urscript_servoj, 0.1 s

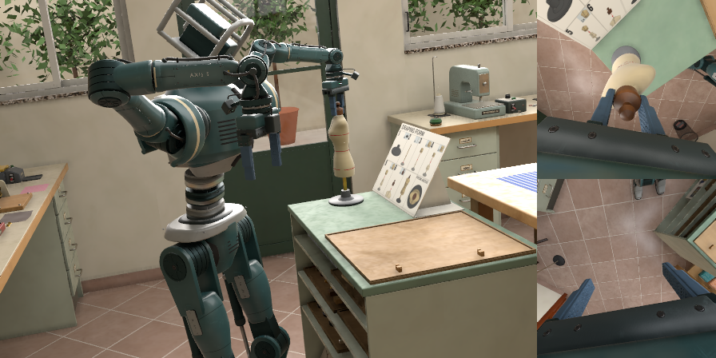R joints -21 122 31 108 120 -87 32, 392 -344 416, 0 0 -100, 0 100 0, 110. L joints 37 126 -68 70 125 -79 114, 120 737 361, 0 0 -100, -23 -97 0, 38. Torso joints 500. Base. Camera 1060 -1500 714, -48 84 -24, 88 47 -11
servoj([-0.3614, 2.1265, 0.5408, 1.8886, 2.0973, -1.5170, 0.5522]) # right
rq_move(0) # right
servoj([0.6486, 2.2034, -1.1800, 1.2296, 2.1871, -1.3840, 1.9830]) # left
rq_move(168) # left
set_torso([0.500])
set_base([0.000, 0.000, 0.0000])

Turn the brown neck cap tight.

servoj([0.6641, 2.1990, -1.1789, 1.2290, 2.1721, -1.3922, 1.8635]) # left
rq_move(190) # left
